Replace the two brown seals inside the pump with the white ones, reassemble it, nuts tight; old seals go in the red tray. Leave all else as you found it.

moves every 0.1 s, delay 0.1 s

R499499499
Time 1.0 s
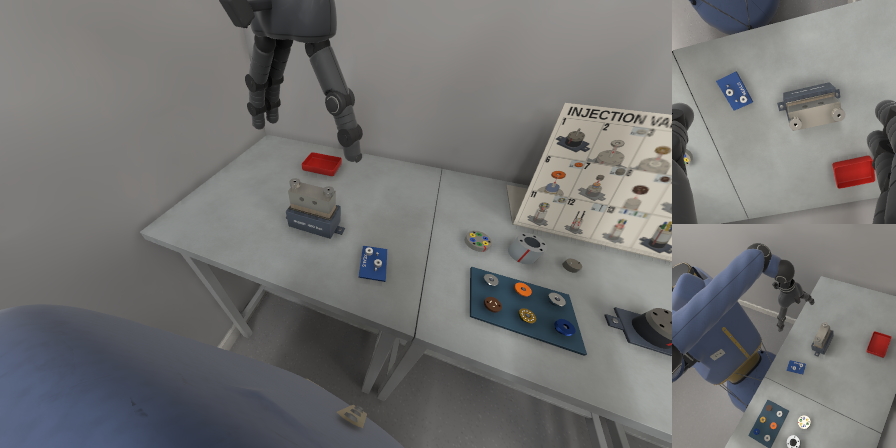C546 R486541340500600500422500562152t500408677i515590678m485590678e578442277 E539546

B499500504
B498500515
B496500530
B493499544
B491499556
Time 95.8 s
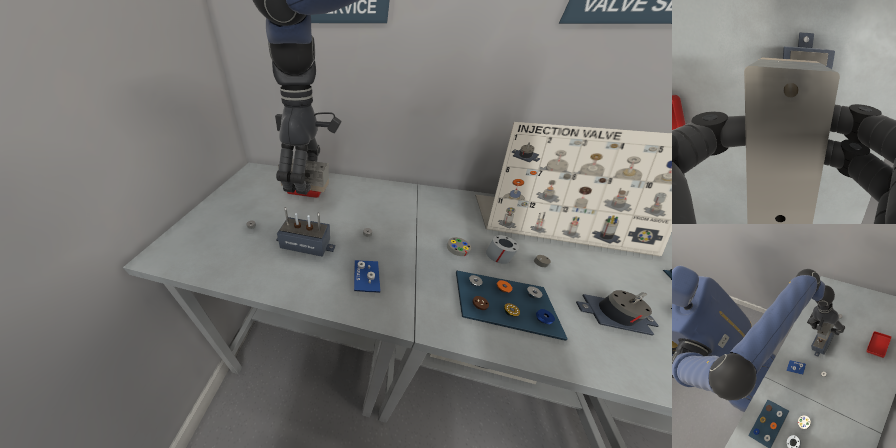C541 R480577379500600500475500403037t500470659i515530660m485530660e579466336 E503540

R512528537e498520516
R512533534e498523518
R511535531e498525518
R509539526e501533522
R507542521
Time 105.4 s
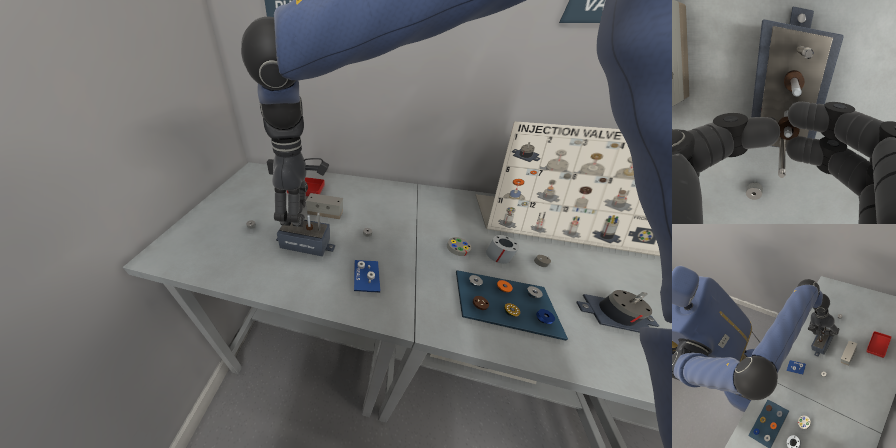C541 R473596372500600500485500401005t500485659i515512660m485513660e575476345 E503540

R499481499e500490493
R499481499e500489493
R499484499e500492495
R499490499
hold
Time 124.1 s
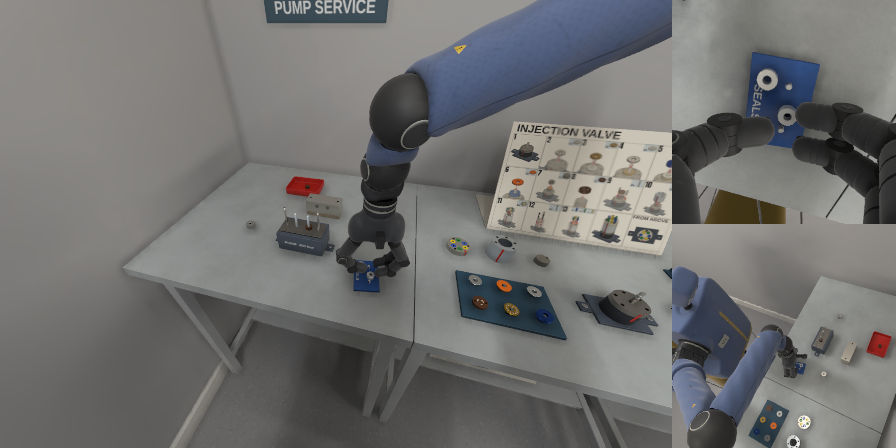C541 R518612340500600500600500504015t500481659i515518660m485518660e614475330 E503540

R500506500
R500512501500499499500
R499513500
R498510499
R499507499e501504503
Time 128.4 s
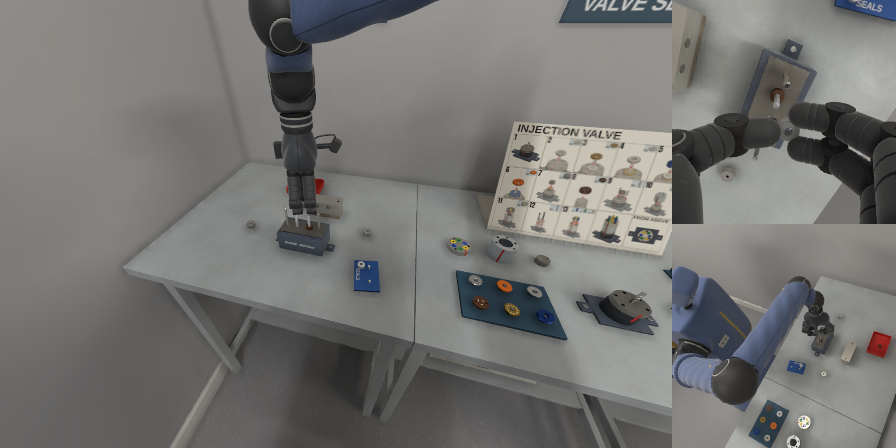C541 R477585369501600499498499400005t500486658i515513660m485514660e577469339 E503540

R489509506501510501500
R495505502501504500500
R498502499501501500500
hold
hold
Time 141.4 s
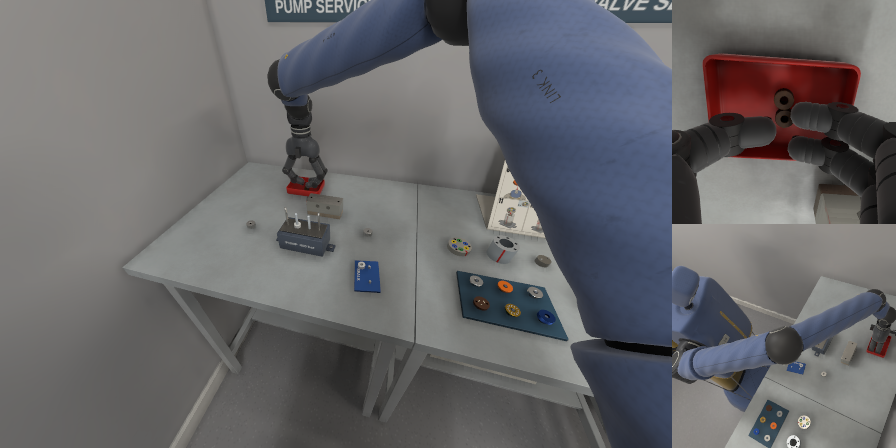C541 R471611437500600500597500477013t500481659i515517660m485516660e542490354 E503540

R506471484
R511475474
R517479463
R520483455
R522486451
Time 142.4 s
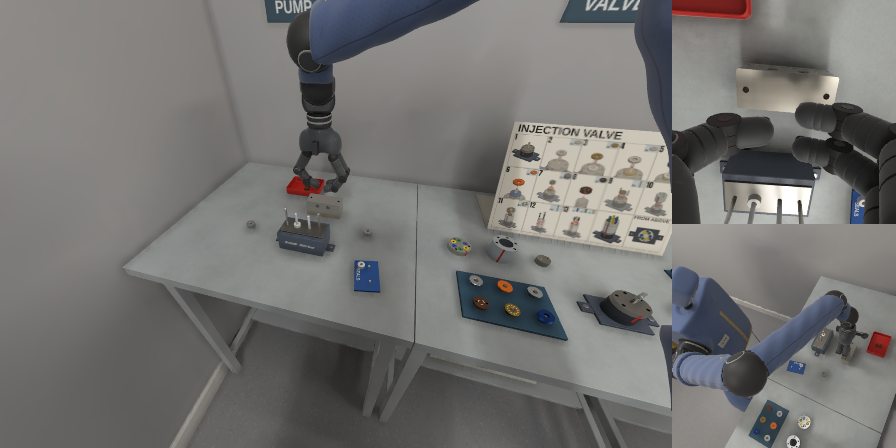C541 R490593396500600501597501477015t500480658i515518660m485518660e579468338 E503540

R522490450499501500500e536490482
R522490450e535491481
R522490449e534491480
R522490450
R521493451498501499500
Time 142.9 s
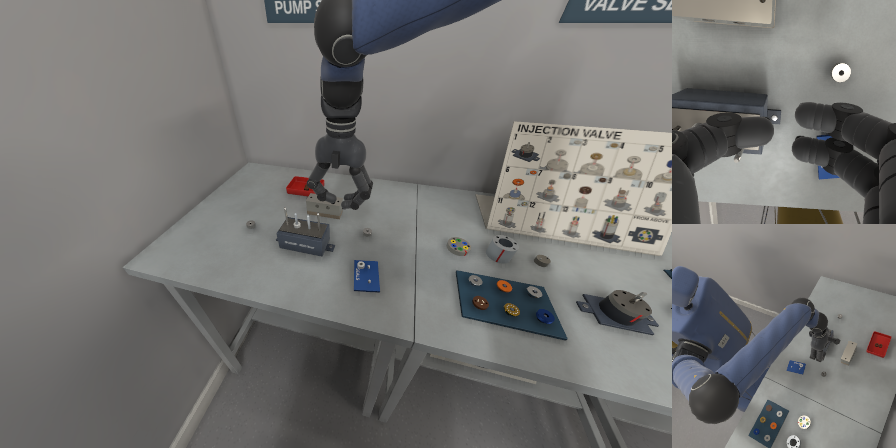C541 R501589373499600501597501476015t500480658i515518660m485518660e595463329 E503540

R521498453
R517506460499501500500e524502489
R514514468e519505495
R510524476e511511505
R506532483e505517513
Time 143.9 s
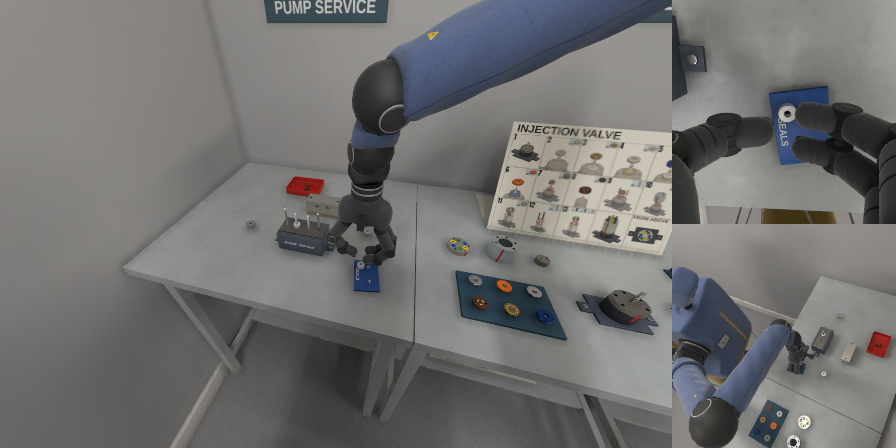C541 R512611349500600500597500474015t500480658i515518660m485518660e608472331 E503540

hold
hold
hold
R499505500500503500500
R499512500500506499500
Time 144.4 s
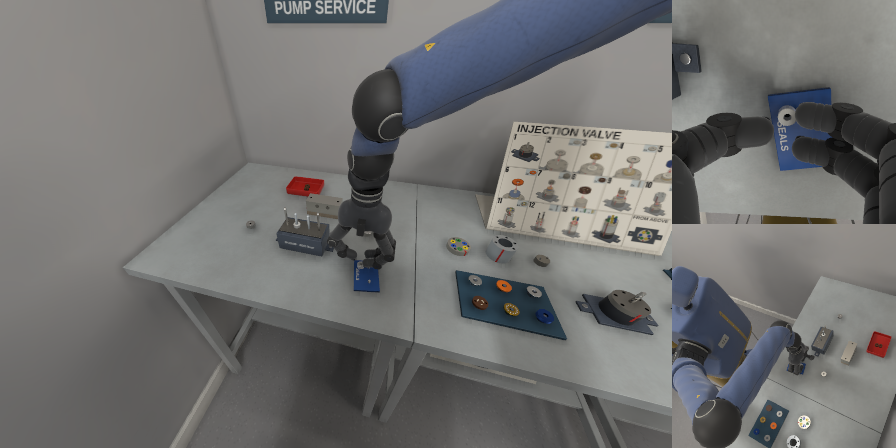C541 R512613349499600500596501473015t500480658i515518660m485518660e608473332 E503540

R499513500
R499510499
R500506499
R500504498
R499502499
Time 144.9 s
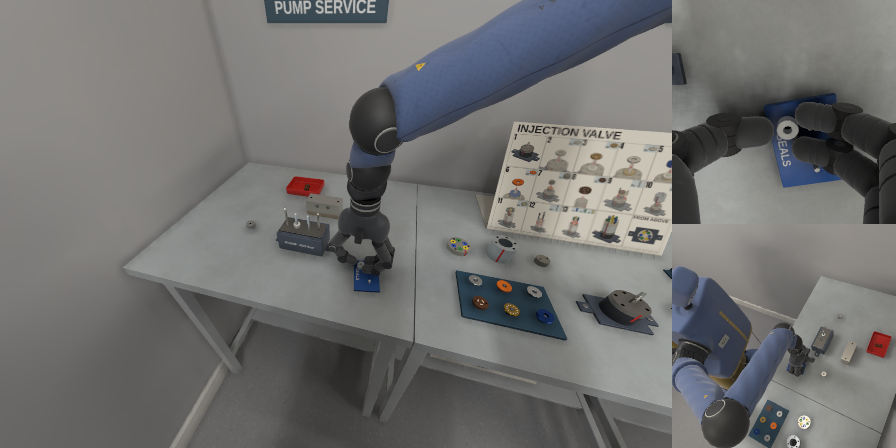C541 R513618349500600500595500469015t500480658i515518660m485518660e606477335 E503540

hold
hold
R499500499
R499501499
Rm500500501
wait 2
Rt500505501i500496501m500496501
Rt500505500
Ri500495500m500495500
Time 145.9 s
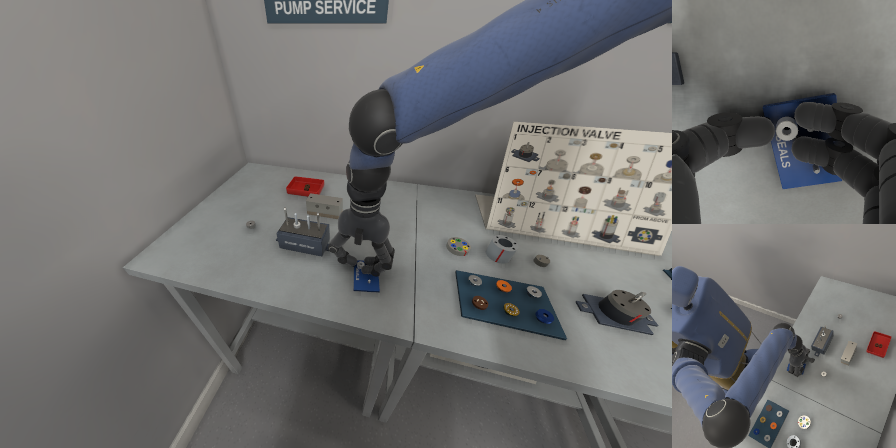C541 R513618349500600500595500469010t500483659i515516660m485516660e606477336 E503540

Rt500504500i500495500m500495500
Rt500499500i500495500m500495500
Ri500499500m500499500
Rt500500499i500499499m500499499
Rt500503498i500498498
Rm500499499
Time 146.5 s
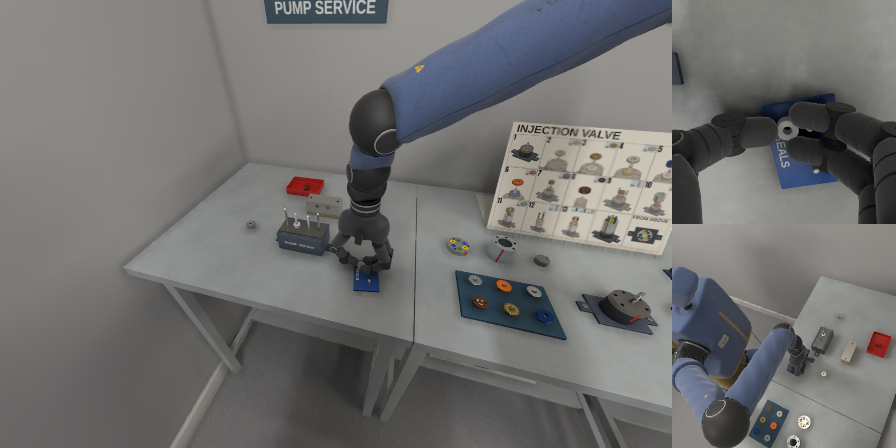C541 R513618349500600500595500469006t500484658i515513660m485513660e606477336 E503540

Rt500503499m500498500
Ri500498500m500498500
hold
hold
R499498499m500497499
R499494499
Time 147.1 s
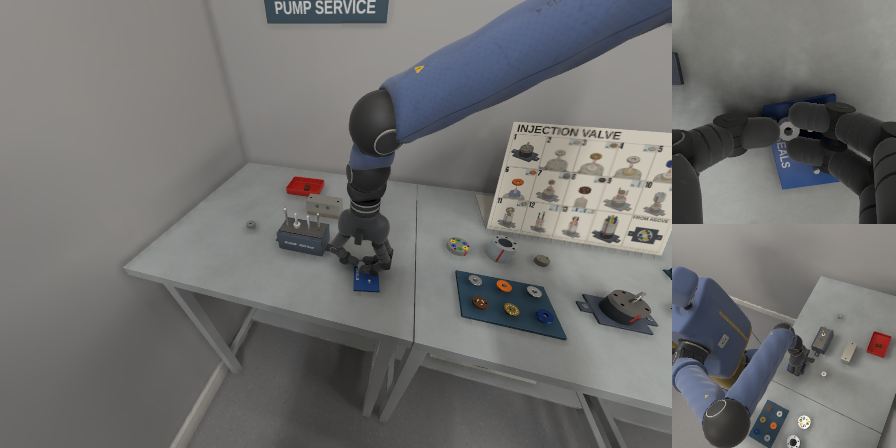C541 R513618349500600500595500469005t500485658i515513660m485513659e606477336 E503540

R499486499500502500500m500498499e504493492
R498477499500505500500m500499500e506488488
R497465500500513500500e508483483
R495456502500522500500e508481481
R488453507500533500500m500498499e501482484
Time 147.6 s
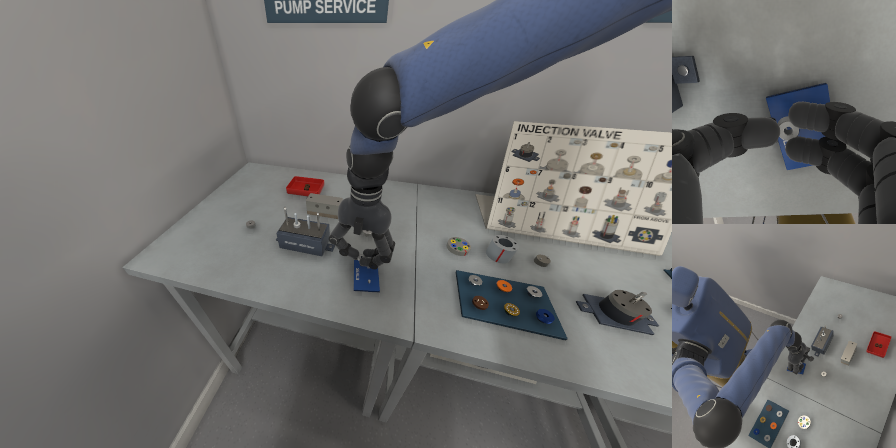C541 R512607349500600500590500457005t500485658i515513660m485513660e608469328 E503540

R480456512500541500500i500497499e492485491
R470463518500545500500t500503499e480490501
R462471524500547500500e470495510
R456480528499547500500m500497499e463501517
R455488528500546500500e461506521
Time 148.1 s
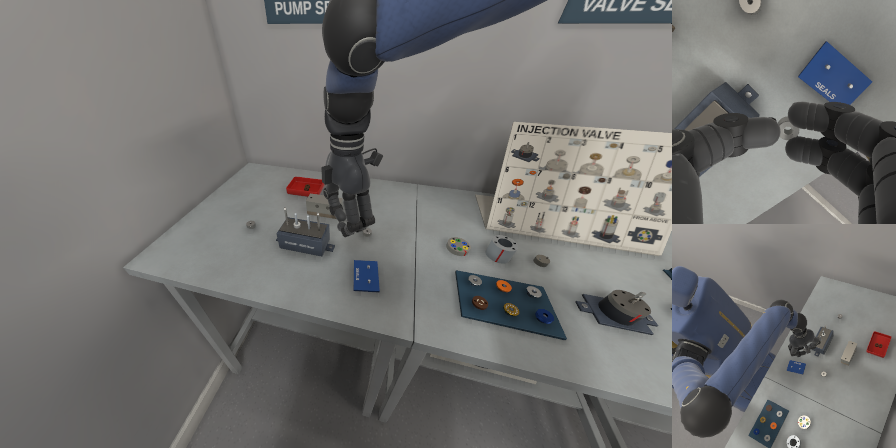C541 R498587358500600500533500406004t500485658i515512660m485512660e596464330 E503540

R459494525500543500500e465510521
R467499520501538500500
R478505513501527500500
R487509507501517500500
R494506503501508500500
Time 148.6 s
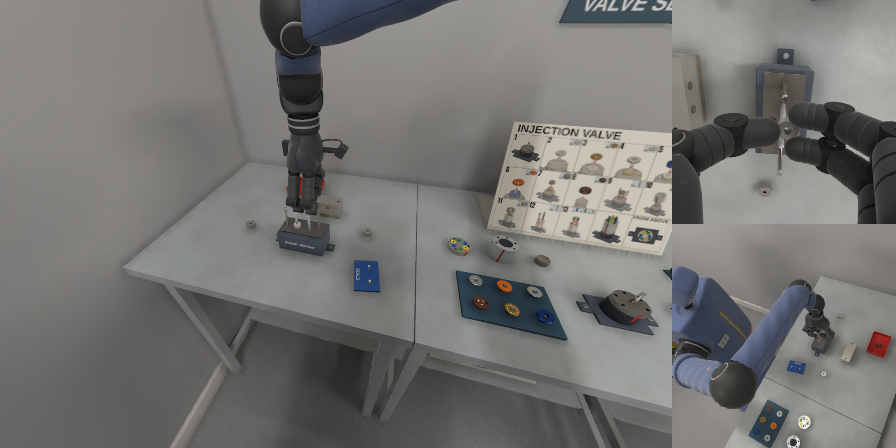C541 R482587369500600499469499405004t500485658i515512660m485512660e582469338 E503540

hold
Rm500498499
R499499498t500502499
hold
hold
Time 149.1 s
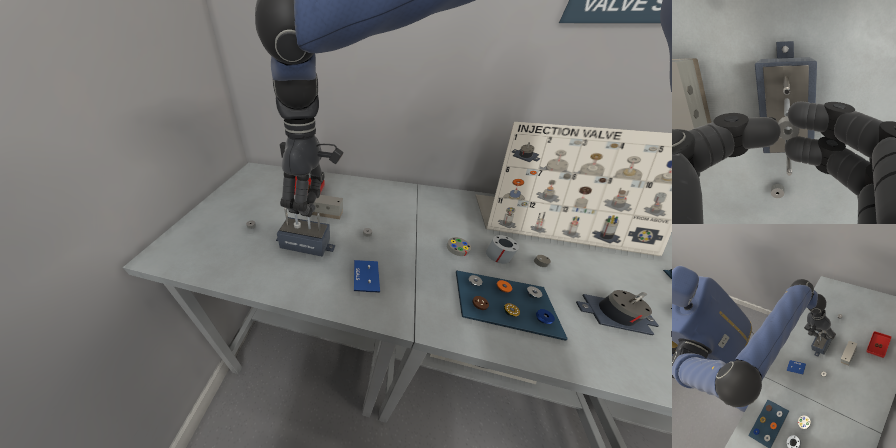C541 R481588370500600500465500406004t500485658i515512660m485512660e582470339 E503540

R499505500
R500511500
R500512499
R499510499
R499507499
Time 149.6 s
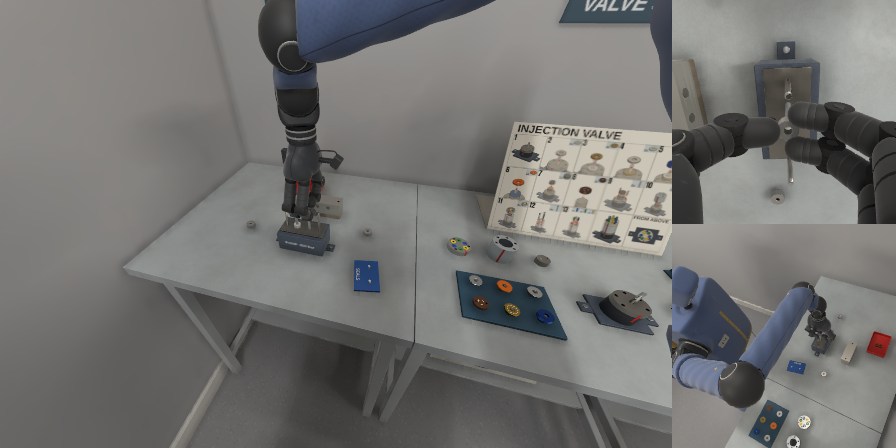C541 R481592370500600500465500406004t500485658i515512660m485512660e582472341 E503540

R499505499
R499503499
R499504499e501503502
R499507499e501504503
R499511499e500507505
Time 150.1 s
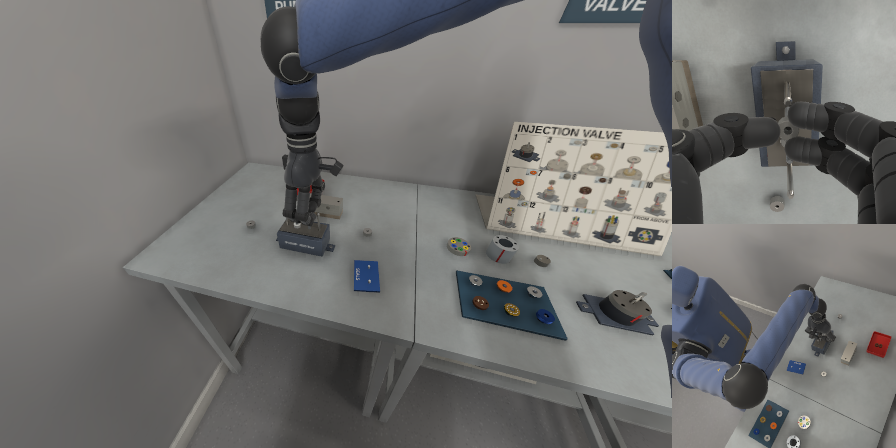C541 R481596370500600500465500406004t500485658i515512660m485512660e581474342 E503540

R499513499e500509507
R499514499e500510507
R499514499e501510507
R499513499e501509506
Re501506504
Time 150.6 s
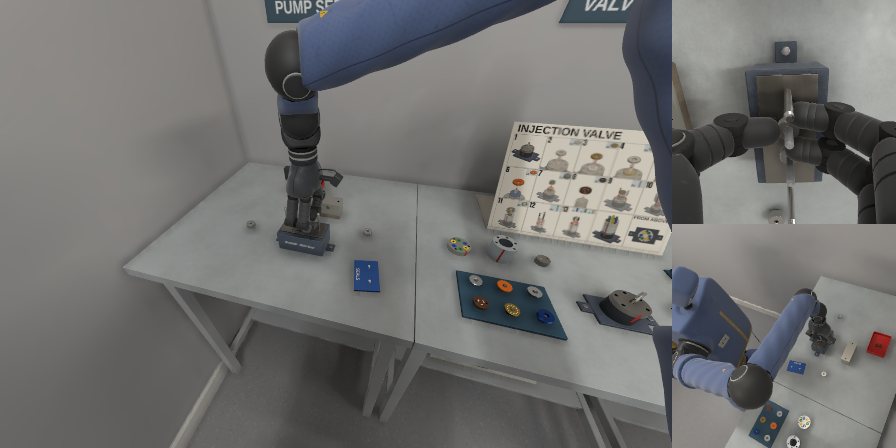C541 R481603370500600500465500406004t500485658i515512660m485512660e581478345 E503540

R499501499
hold
hold
Rt500501500i500499500m500499500
Rt500501500i500499500m500499500
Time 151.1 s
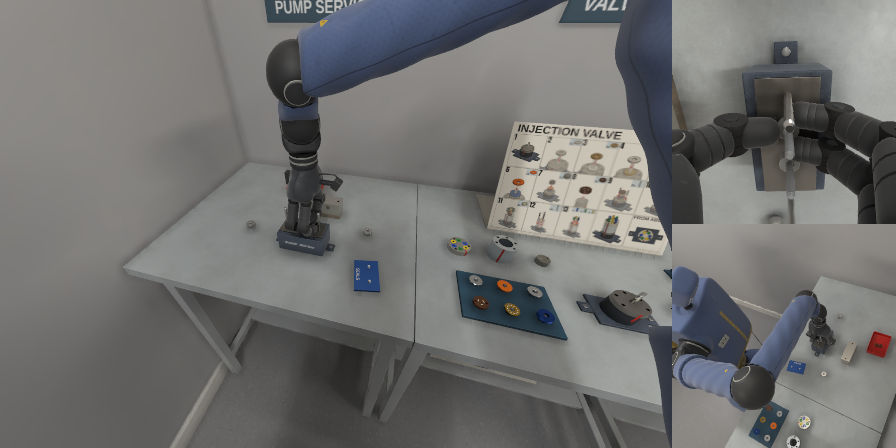C541 R481604370500600500465500406004t500485658i515512660m485512660e581478345 E503540

Rt500498500i500502500m500502500
Rt500497500i500503500m500503500
Rt500496500i500504500m500504500
Rt500492500i500509500m500509500
Rt500485501i500516500m500516500
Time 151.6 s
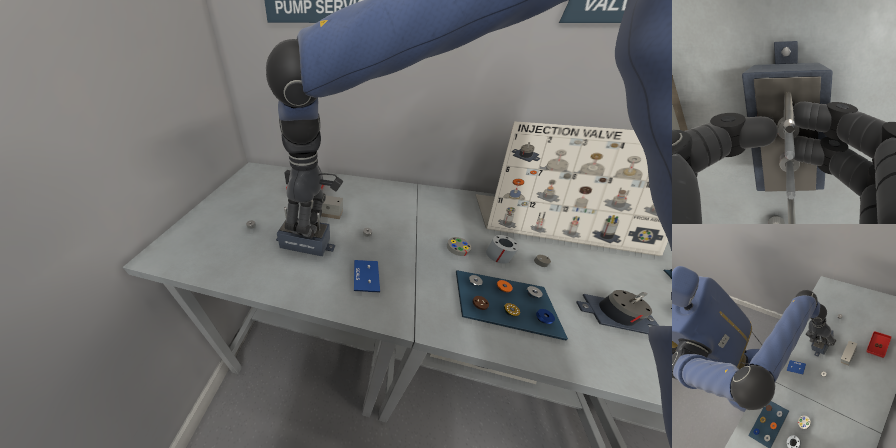C541 R481604370500600500465500406011t500482659i515516660m485515660e581478345 E503540

Rt500483500i500518500m500518500
hold
Rt500492500
Rt500498500
hold
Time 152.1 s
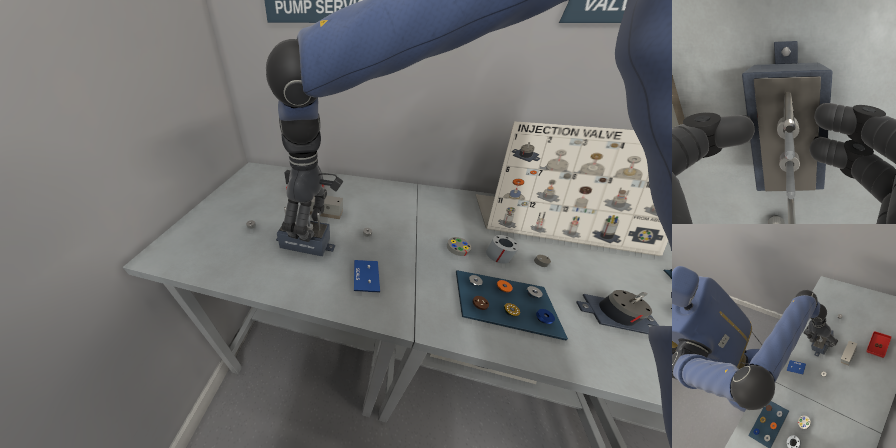C541 R481604370500600500465500406047t500464659i515534660m485534660e581478345 E503540

Ri500501500
hold
R499495499
R499488499
R499477499e504489492
R499467499e504483487
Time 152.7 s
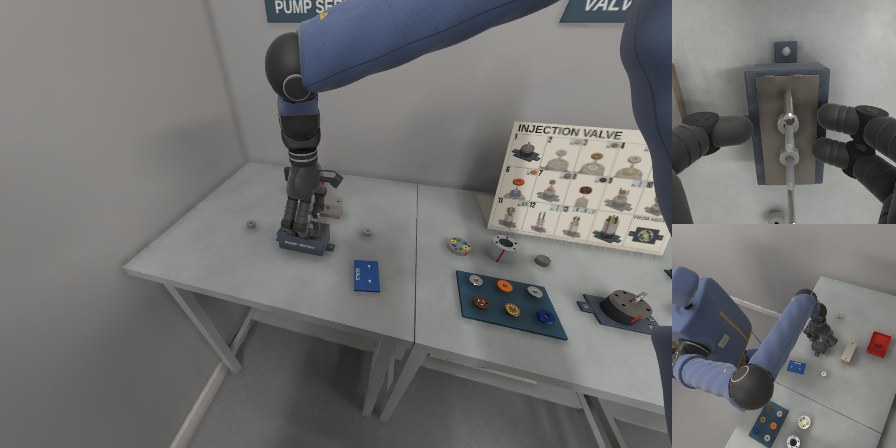C541 R481600370500600500465500406048t500464659i515535660m485534660e581476343 E503540

R499463499e504481486
R499465500e503484487
R500472505500500500500e502488490
R501481511e501493494
R503490520499499500500e499498499
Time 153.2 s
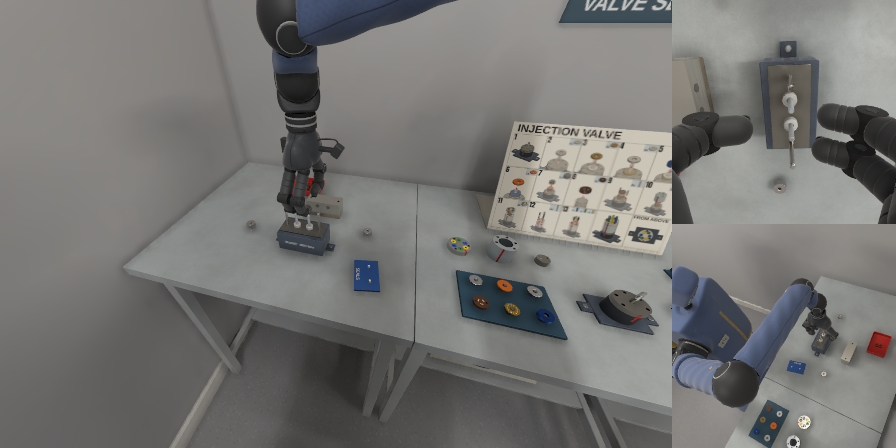C541 R482584372500600500465500406048t500464659i515535660m485534660e583468337 E503540

R506499529500498500500
R508506537500497500500
R509512543500496500500
R509517544501496500500
R509521543501497499500e490514513
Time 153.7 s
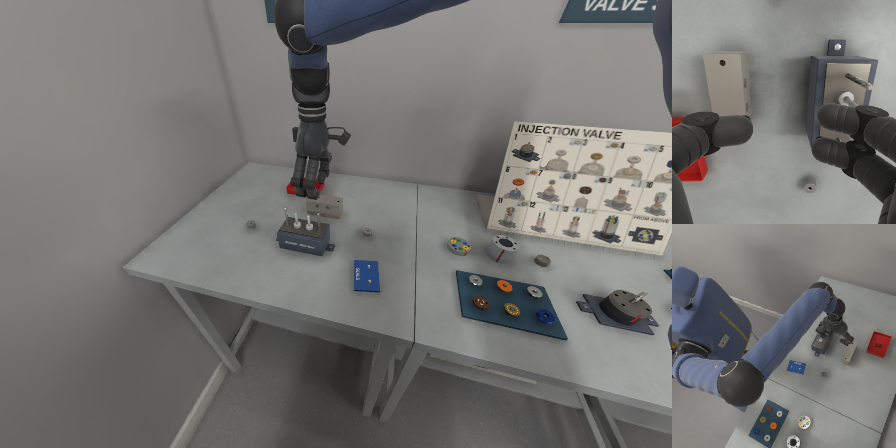C541 R486588392499600499470499404048t500464659i515535660m485534660e580472341 E503540

R507523536501497499500e489515513
R504525527e492516513
R503523516502498500500
R502519507
R500512501
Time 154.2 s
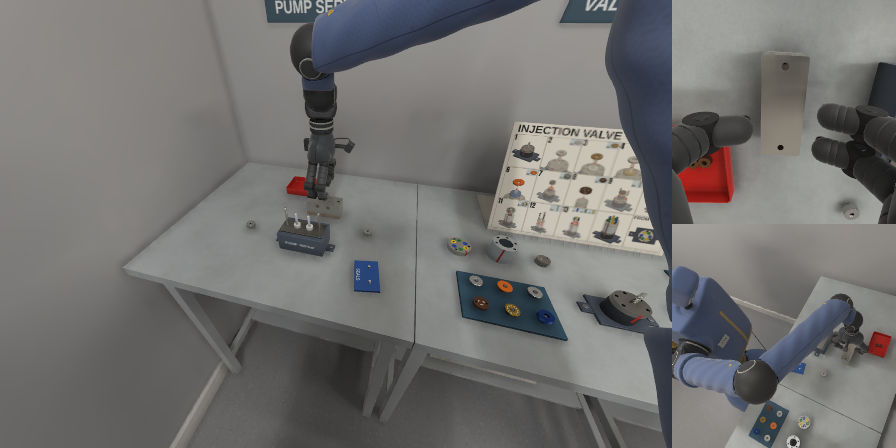C541 R489601405500600499474499403048t500464659i515535660m485534660e577479346 E503540

hold
hold
hold
hold
R499508499
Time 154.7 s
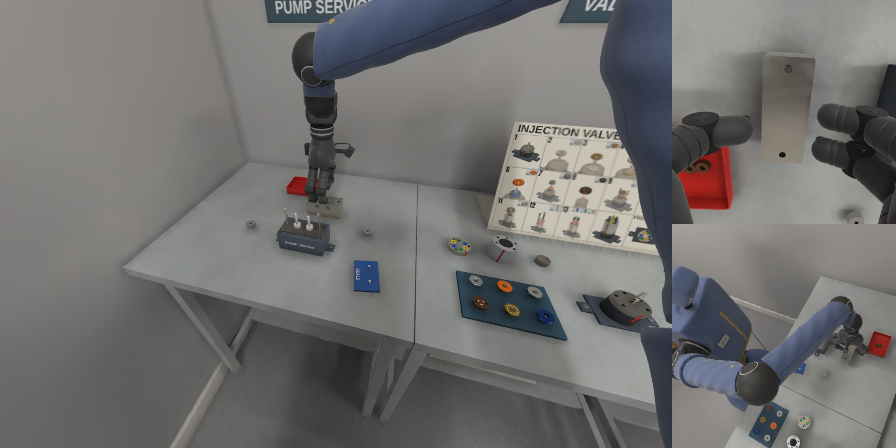C541 R489602405500600500474500403048t500464659i515535660m485534660e577480347 E503540

R499518498
R499529498
R499533499
R499529499e497517510
R499520499
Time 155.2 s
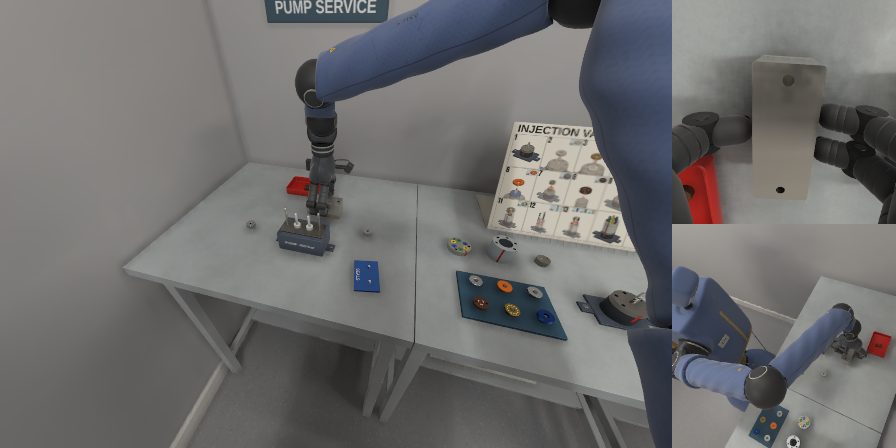C541 R489615405500600500474500403048t500464659i515535660m485534660e577487351 E503540

R499509498
hold
hold
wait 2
Rt500505500i500495500m500495500
hold
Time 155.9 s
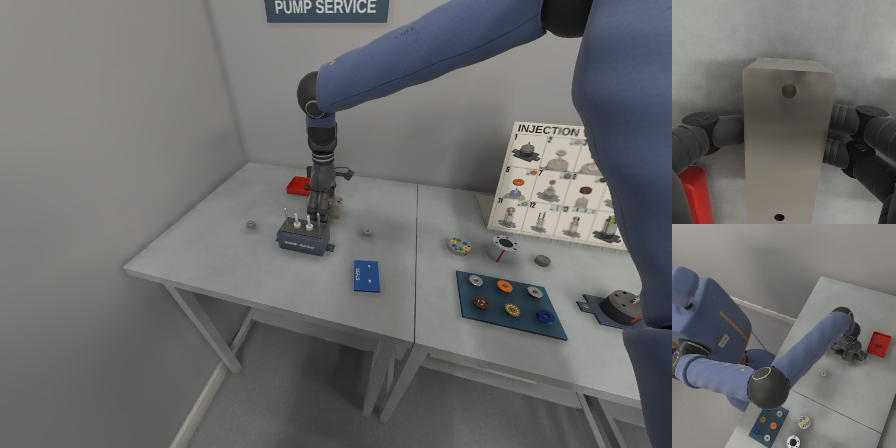C541 R489619405500600500474500403048t500464659i515535660m485534660e577489352 E503540

Rt500504500m500495500
Rt500501500i500495500m500499500
Rt500508497i500494498m500494498
Rt500516493i500488495m500488495
Rt500522489i500483492m500482492
hold
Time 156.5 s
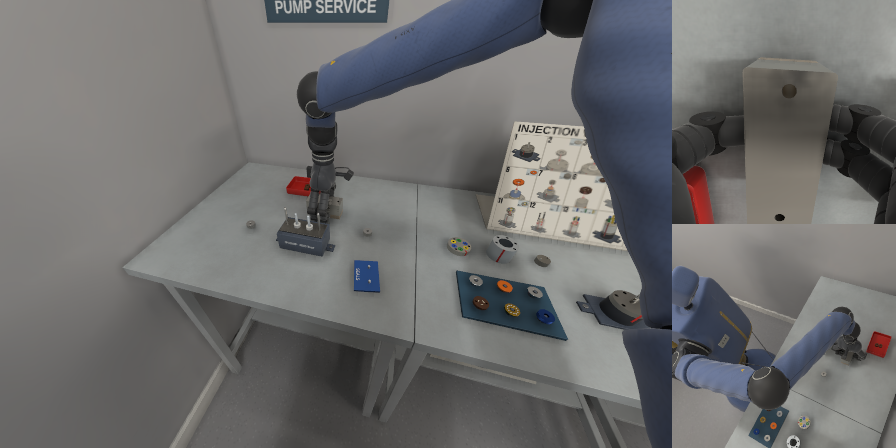C541 R489619405500600500474500403037t500469658i515530660m485530660e577489352 E503540

Rt500521490i500483493
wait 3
R499493499
R499487499
R499476499
R499466499
R498453496
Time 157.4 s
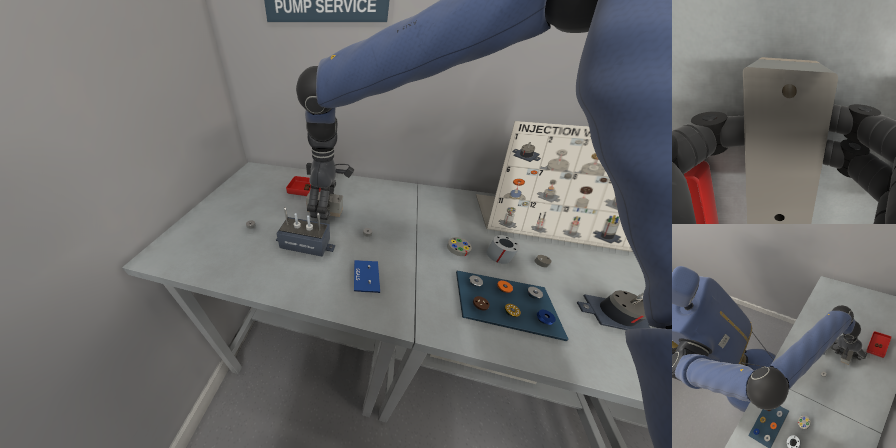C541 R489615405500600500474500403037t500470659i515530660m485530660e577487351 E503540

R496447492e498474484
R493450484e497474484
R491458476e498478486
R488467467e500482487
R485473459e500485488
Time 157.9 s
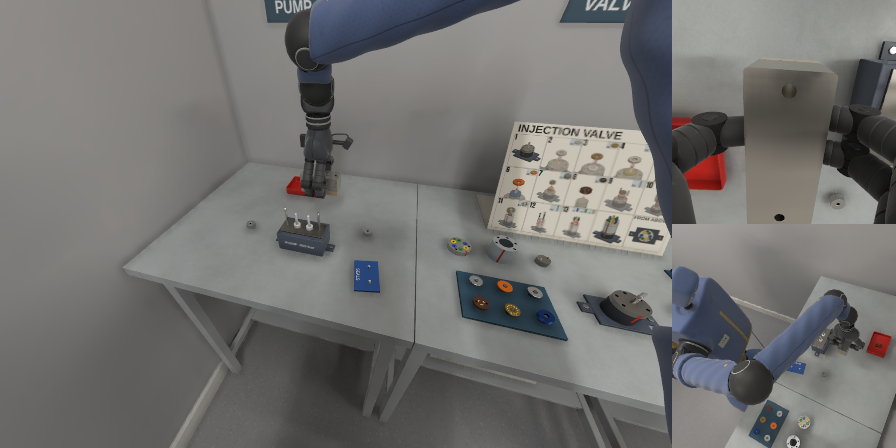C541 R486591397500600501474500403037t500470659i515530660m485530660e579472341 E503540

R483480454e500488491
R482486453e499491494
R483494458e498496497
R486499465e497500500
R491504477e498504503
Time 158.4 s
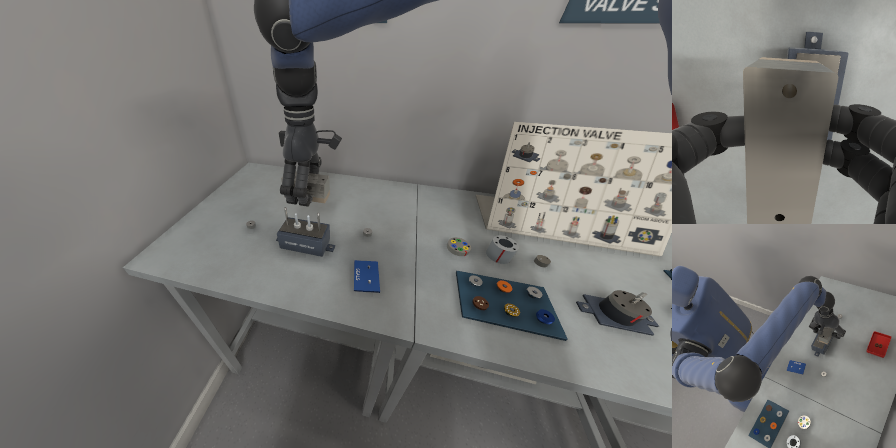C541 R478585375500600501474501403037t500470659i515530660m485530660e579468338 E503540

R494507487e498506505
R497505494e499505505
R499500498499500500500e500503503
Re501501501
hold
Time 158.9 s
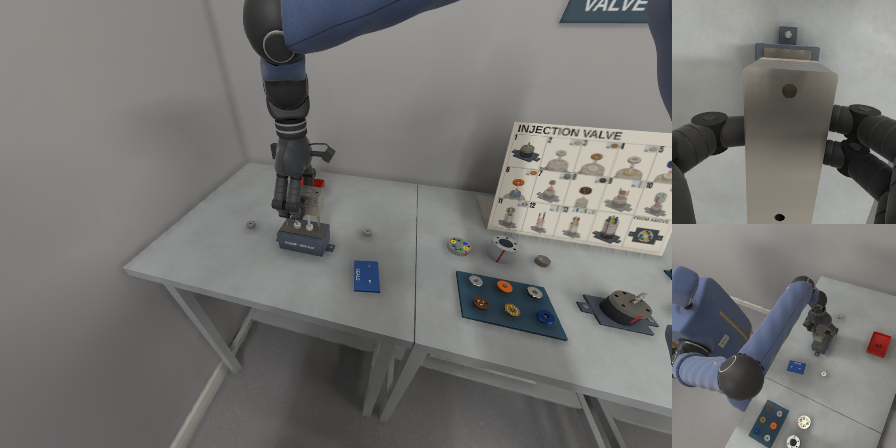C541 R477588370500600500474500403037t500470659i515530660m485530660e578469339 E503540

hold
hold
R499498499
R499500499
R499501498501500500500
R499502499
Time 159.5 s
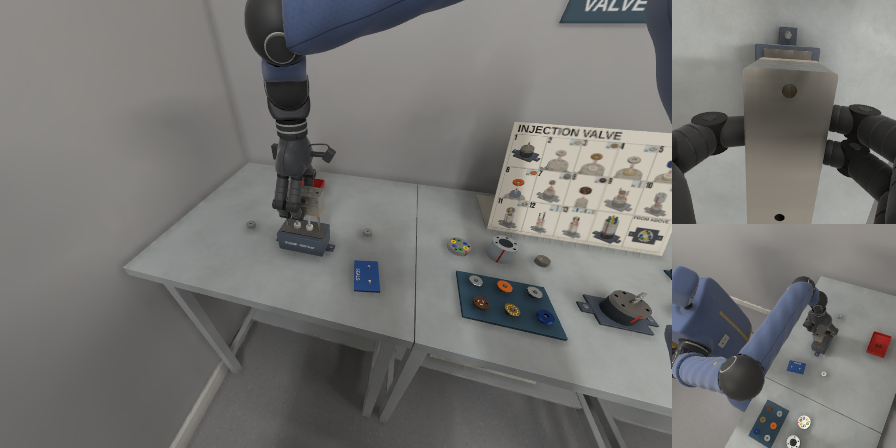C541 R477589370500600500474500403037t500470659i515530660m485530660e578470339 E503540

R499502499
R499502499
R498502499
R499502499
R499502499
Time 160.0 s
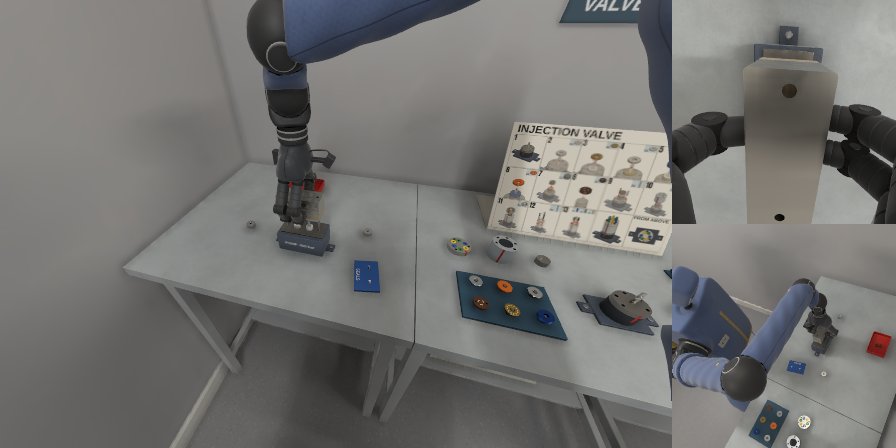C541 R476592370500600501474501403037t500470659i515530660m485530660e578471341 E503540

R499502498
R499502498
R499502499
R499502499
R499502499e499502501
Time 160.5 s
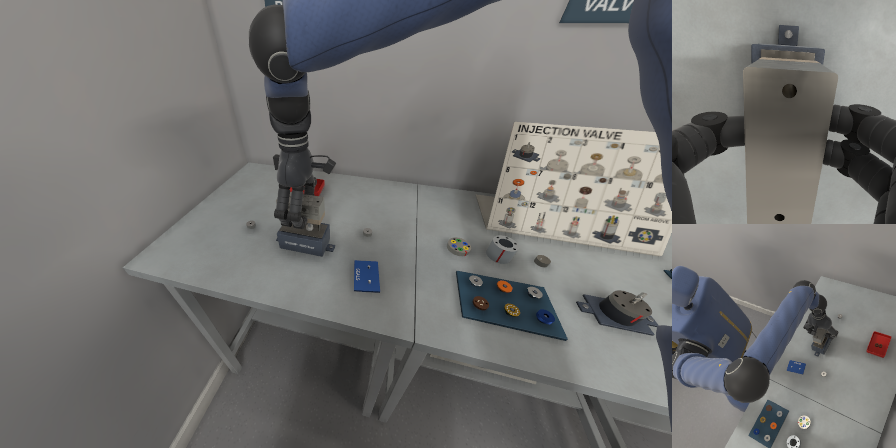C541 R477595370500600501474501403037t500470659i515530660m485530660e578473342 E503540

R499502499e499502501
R499501499e500503502
R499501499e500504503
R499502499e500504503
R499503499e500504503
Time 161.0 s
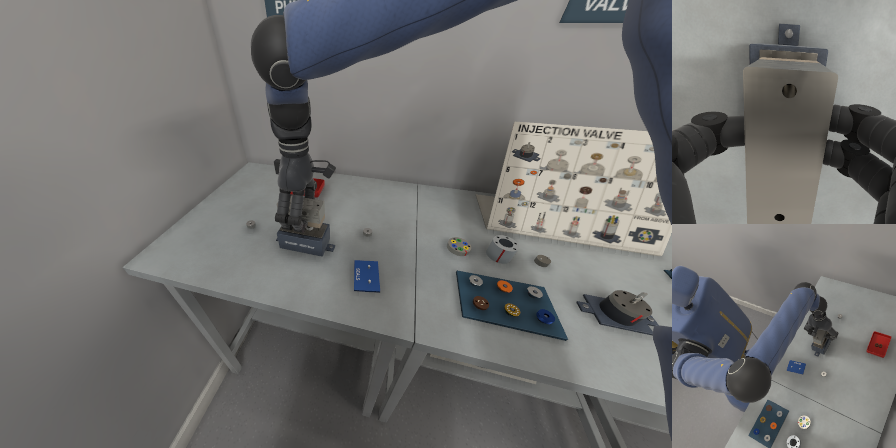C541 R477597370500600501474501403037t500470659i515530660m485530660e577474343 E503540

R499502499e500504503
R499502499e500503502
R499502499e500504502
R499502499e500504503
R499502499e500504503
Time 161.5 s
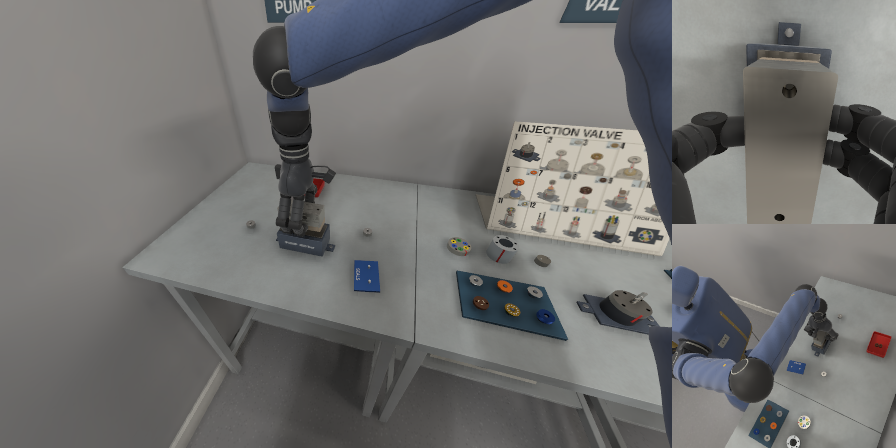C541 R476601370500600501474501403037t500470659i515530660m485530660e577476344 E503540

R499502499e500503503
R499502499e500504502
R499501499e500503502
R499502499e500504502
R499500499e500503502
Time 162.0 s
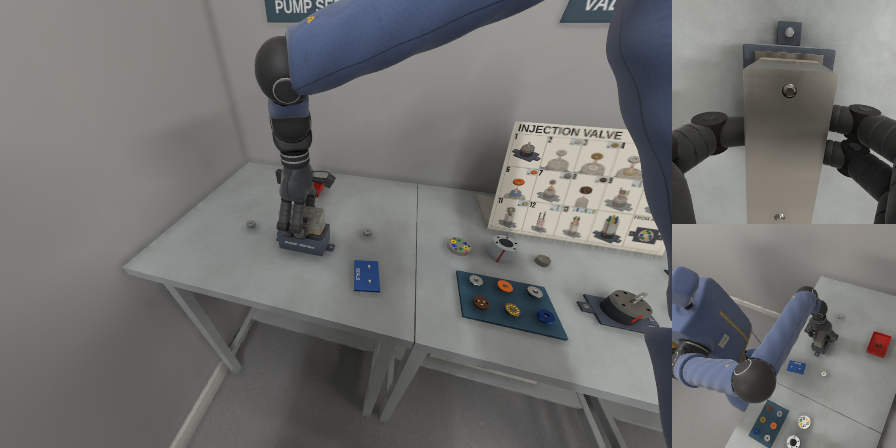C541 R476604370500600500474500403037t500470659i515530660m485530660e577478345 E503540

Re501502502
R499497499
hold
hold
hold
hold
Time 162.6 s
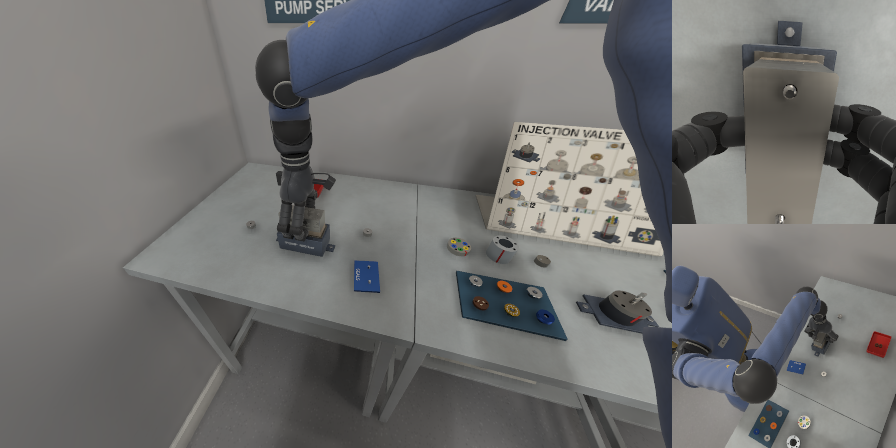C541 R476604370500600501474501403037t500470658i515530660m485530660e577478346 E503540

hold
R499499499t500513494i500489496m500489496
Rt500502499i500498499m500498499
Rt500499500i500501500m500501500
Rt500498500i500502500m500502500
Rt500497500i500503500m500503500
Rt500497500m500503501
Ri500503501
Rt500498500i500501500m500501500
Ri500501500
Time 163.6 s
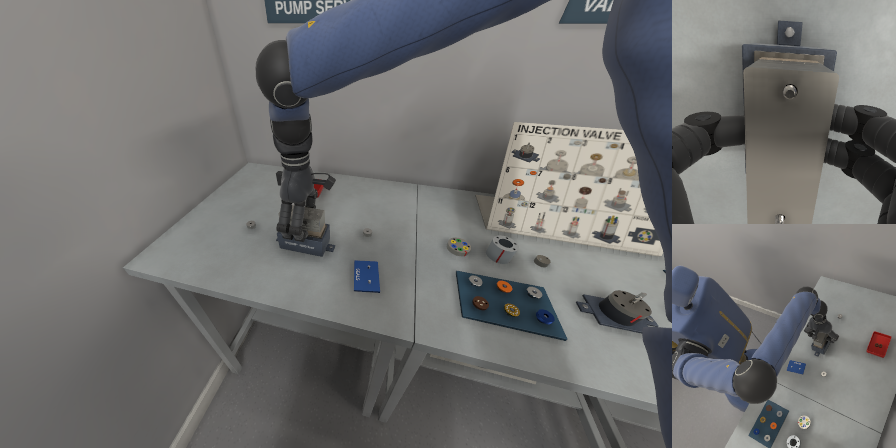C541 R476604370500600501474501403047t500464659i515535660m485534660e577478346 E503540

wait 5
R499496499
R499488499
R499479499
R499468499
R499461499500499500500e504481484
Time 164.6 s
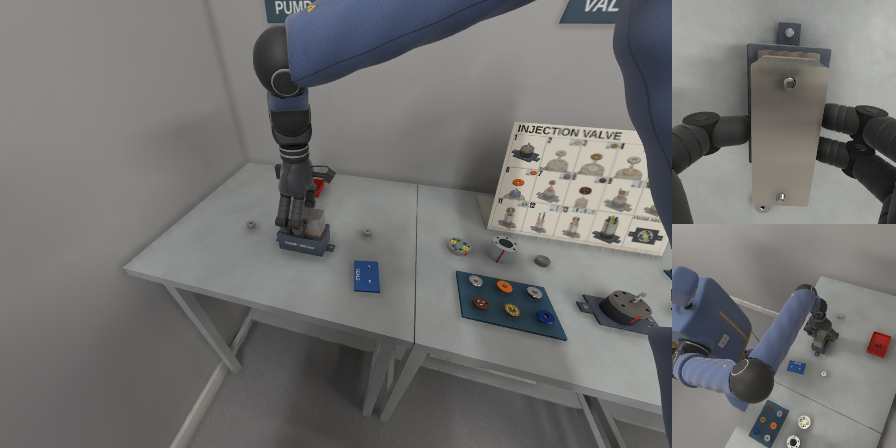C541 R477596370500600501474501403047t500464659i515535660m485534660e578474343 E503540

R499460499500496500500e503479482
R502465499500490500500e504481483
R508473501500481500500e507483485
R515484503500471499500
R524494504500463499500
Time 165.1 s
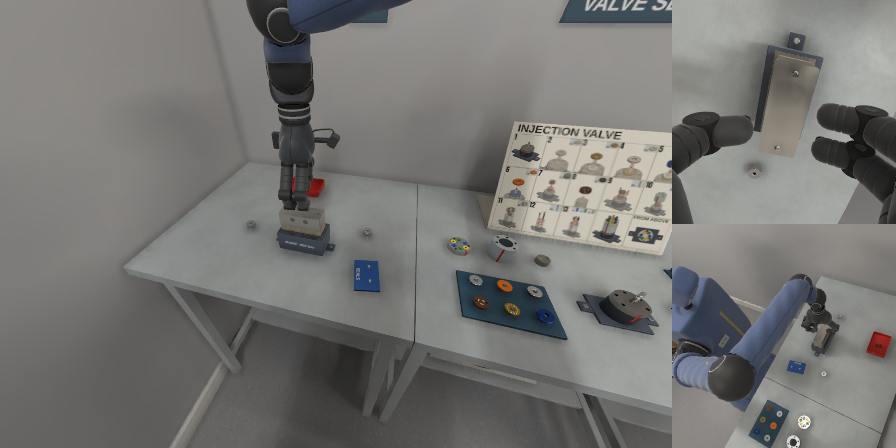C541 R480581371499600501502501400047t500464659i515535660m485534660e581463334 E503540

R530503505500459500500
R536510506500457500500e524497489
R537515506500457499500e522497490
R536517506500456499500e521499492
R536519506500456499500e521501494
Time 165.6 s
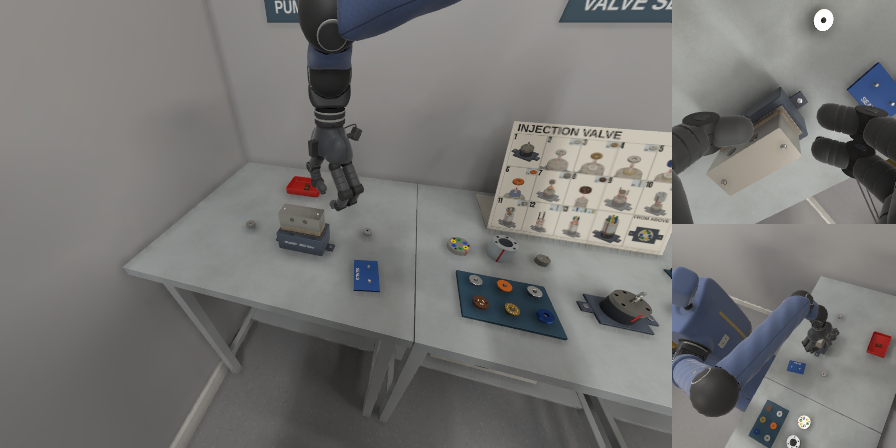C541 R497585374499600500566501425047t500464659i515535660m485534660e591461329 E503540

R535522505500457500500e519503495
R533524505500457500500e517504496
R531527505501457500500e514506499
R526528505501458500500e511508503
R519530503501460499500e514521513
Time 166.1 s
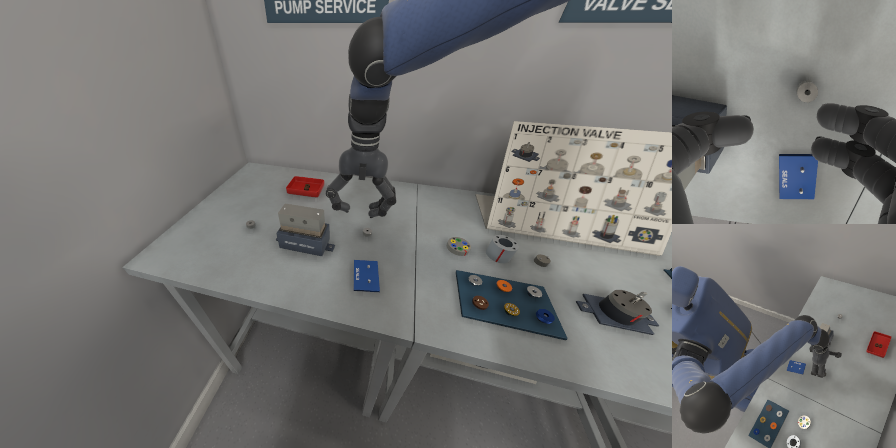C541 R515599378499600499600501495047t500464659i515535660m485534660e600462326 E503540

R512530501500466499500e512526517
R506524500500477500500
R501514499501486500500
R499505498
hold
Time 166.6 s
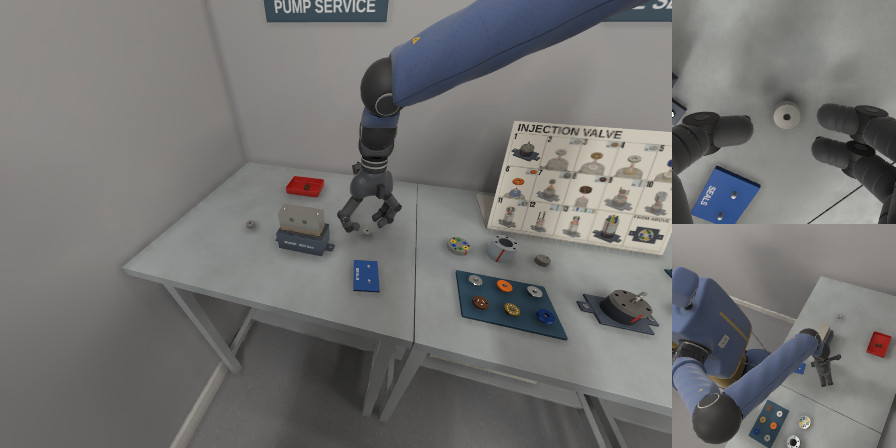C541 R519611378500600500592501540047t500464659i515535660m485534660e604470331 E503540

R499499500
hold
hold
R499507499t500502500i500497500m500497500
R499514499t500510500i500489500m500489500e505519513
